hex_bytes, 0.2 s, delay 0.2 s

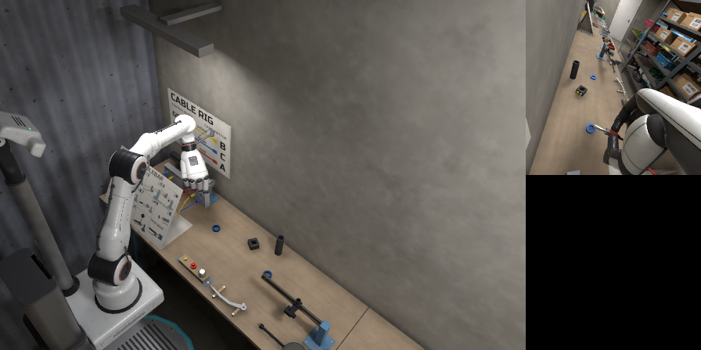R -170 1247 1242, 9 99 4, 32 1 -95, 0, tips 24 54 154, 26 80 156, 9 64 89, -14 61 80, -31 59 73. Base. Camera 1439, 5 68 74, 100 -8 0

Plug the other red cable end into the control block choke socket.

6DC5C78ED8307336B1FFF800800800800800800800800800800800800800800800800800800
